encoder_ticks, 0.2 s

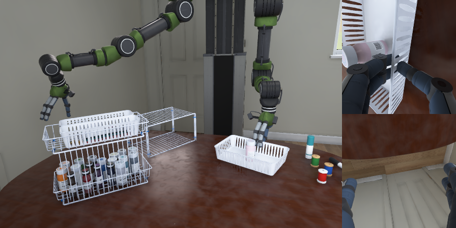R joints 38 58 28 -24 -104 -37, 593 -670 937, 20 -15 -97, 98 1 20, 126, tips 0 -75 146, 12 74 147, -12 74 147. L joints 5 -19 115 -1 -98 -28, 415 212 808, 56 -24 -79, -73 31 -61, 0, tips 0 5 142, 12 -8 146, -12 -8 146. Torso joints 654. Camera 1433 190 1234, -90 -33 -28, -33 94 -4
2476,2709,2367,1777,865,1632,126,0,-75,146,12,74,147,-12,74,147,2109,1835,3355,2038,932,1725,0,0,5,142,12,-8,146,-12,-8,146,654

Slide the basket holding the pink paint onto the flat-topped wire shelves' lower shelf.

2476,2708,2368,1777,865,1632,126,0,-75,146,12,74,147,-12,74,147,2104,1858,3337,2037,934,1599,0,0,-17,130,12,16,132,-12,16,133,654
